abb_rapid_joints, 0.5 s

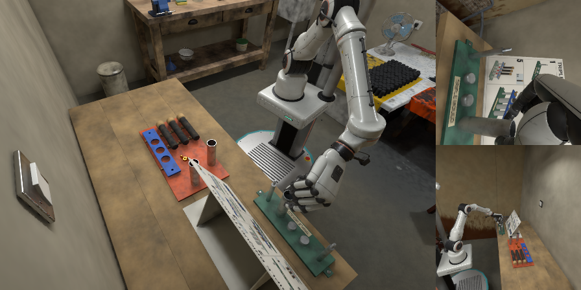R joints -50 30 91 -79 53 30, 630 399 131, 36 -53 -77, 82 57 0, 15, tips 22 42 176, 22 92 178, 9 64 88, -14 61 80, -31 59 72. Torso joints 466. Base. Camera 1067 513 782, -47 -48 -74, -74 68 3
MoveAbsJ [-49.7,29.5,91.3,-79.2,53.0,30.1], vmax, fine, tool0;
g_MoveTo 14.8;
Set_thumb [21.6,41.7,176.4];
Set_index [21.6,91.6,178.0];
Set_middle [9.4,64.0,88.4];
Set_ring [-14.2,60.5,79.7];
Set_little [-31.2,59.3,72.2];
Set_torso [465.7];
Set_base [0.0,0.0,0.0];

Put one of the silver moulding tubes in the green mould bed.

MoveAbsJ [-49.7,30.0,91.6,-79.9,52.6,31.3], vmax, fine, tool0;
g_MoveTo 13.6;
Set_thumb [21.6,41.1,176.4];
Set_index [21.5,91.7,178.0];
Set_middle [9.4,64.1,88.4];
Set_ring [-14.8,60.2,79.8];
Set_little [-30.7,59.3,72.1];
